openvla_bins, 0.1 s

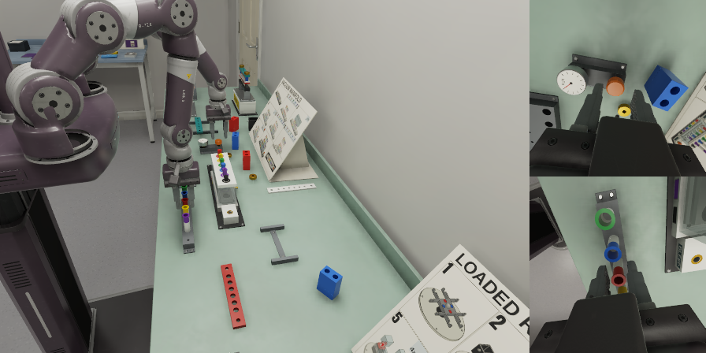R -232 75 932, -4 85 53, 97 -10 22, 28. L -189 -173 1331, -4 85 53, 97 -9 22, 42. Base. Camera 1436, 4 -85 -53

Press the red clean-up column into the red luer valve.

128 128 128 128 128 128 1 128 128 128 128 128 128 114 128 128 128
